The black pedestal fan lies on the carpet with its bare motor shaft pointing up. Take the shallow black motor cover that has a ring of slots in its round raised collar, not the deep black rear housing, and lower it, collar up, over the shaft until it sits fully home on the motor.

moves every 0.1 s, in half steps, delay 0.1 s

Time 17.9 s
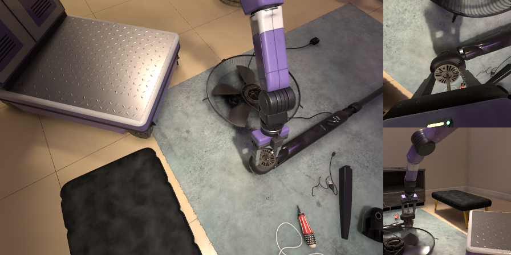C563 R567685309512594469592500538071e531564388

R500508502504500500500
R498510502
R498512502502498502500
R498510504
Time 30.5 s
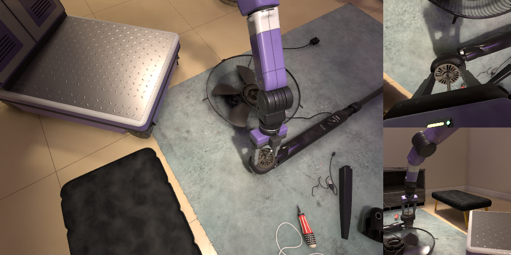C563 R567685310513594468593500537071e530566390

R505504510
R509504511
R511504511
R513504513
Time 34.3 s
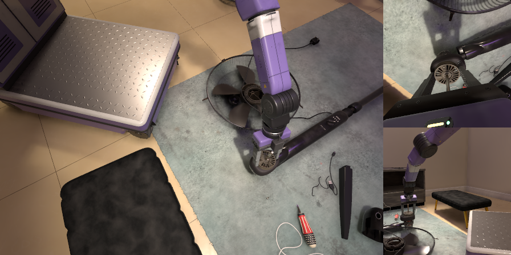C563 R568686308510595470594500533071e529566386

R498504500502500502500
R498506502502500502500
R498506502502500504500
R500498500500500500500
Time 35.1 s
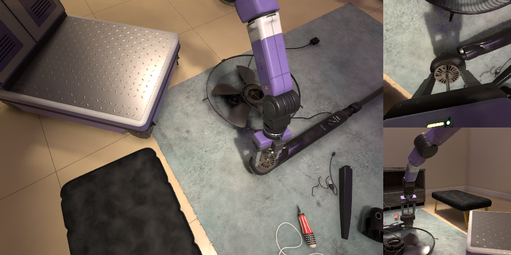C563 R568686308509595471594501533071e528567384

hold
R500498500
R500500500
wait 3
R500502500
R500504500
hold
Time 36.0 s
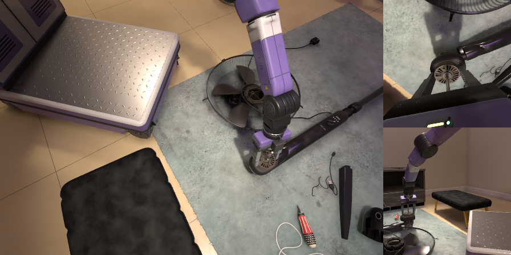C563 R568686308509595471594501533071e528567384

hold
hold
hold
R500504500500500500521
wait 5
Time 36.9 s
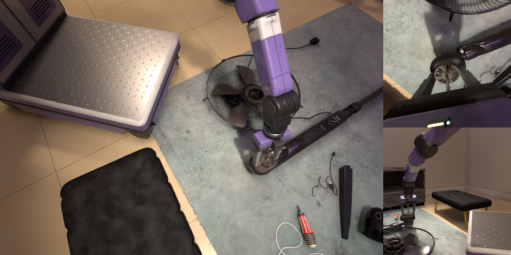C563 R568686308509595471594501533071e528567384

hold
hold
hold
hold
R500480500498500500519
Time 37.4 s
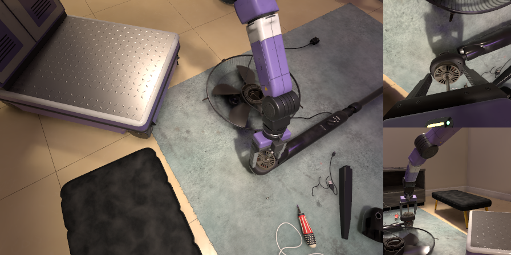C563 R568687308509595472594501533091e528567383

R500456500
R502432500
R500418500e543448541
R500408500e543440539
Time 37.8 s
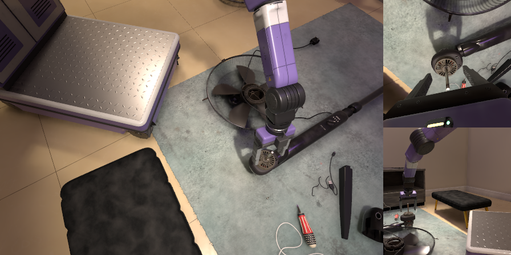C563 R568676308509595471594501533092e533562389

R498406500e537442537
R498416502e528450530
R500430500
R500448500
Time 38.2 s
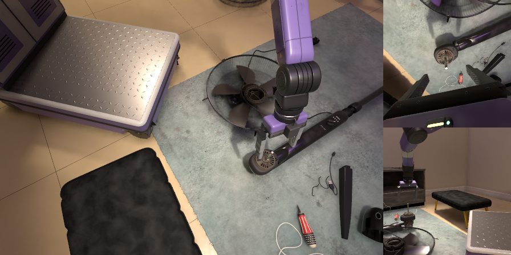C563 R568656308509595471594501533110e542548399

R498464500
R500480500
hold
hold
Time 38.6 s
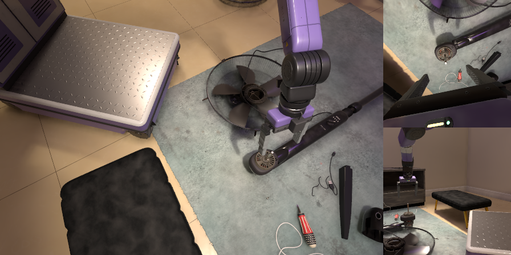C563 R568652308509595471594501533110e543545400

hold
R498498500
hold
hold
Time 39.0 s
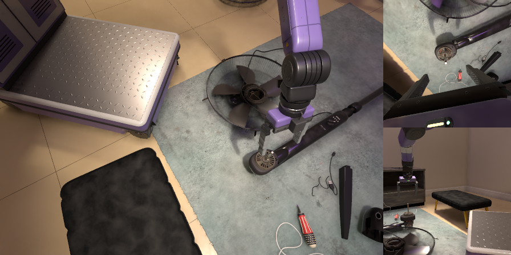C563 R568652308509595471594501533110e543545400

hold
hold
hold
hold
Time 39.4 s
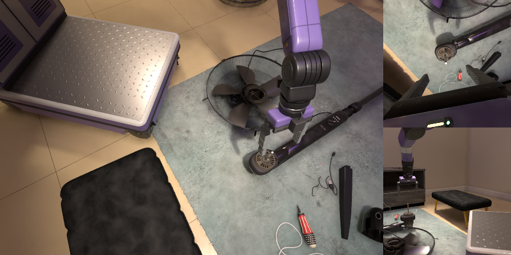C563 R568652308509595471594501533110e543545400

done
